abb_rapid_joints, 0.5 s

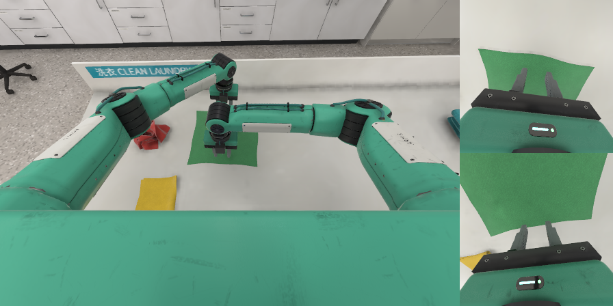R joints 65 15 -93 97 64 -85 87, 485 29 852, 0 -1 -100, -5 -100 1, 39. L joints 66 5 -77 50 65 -82 41, 718 24 849, 0 0 -100, -5 -100 0, 39. Torso joints 718. Base. Head 0 60. Camera 123 0 1492, 49 0 -87, 0 -100 0
T_ROB_R: MoveAbsJ [64.6,14.7,-92.8,96.7,64.2,-84.6,87.0], vmax, fine, tool0;
T_ROB_R: g_MoveTo 38.9;
T_ROB_L: MoveAbsJ [66.0,4.7,-77.4,49.6,65.0,-82.2,41.2], vmax, fine, tool0;
T_ROB_L: g_MoveTo 39.2;
Set_torso [717.9];
Set_base [0.0,0.0,0.0];
Set_head [0.0,60.1];

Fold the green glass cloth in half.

T_ROB_R: MoveAbsJ [62.6,14.0,-93.5,93.6,62.5,-82.7,86.6], vmax, fine, tool0;
T_ROB_L: MoveAbsJ [64.8,2.1,-77.6,43.9,64.2,-79.5,37.7], vmax, fine, tool0;
Set_base [0.1,0.0,0.0];
Set_head [0.0,59.9];
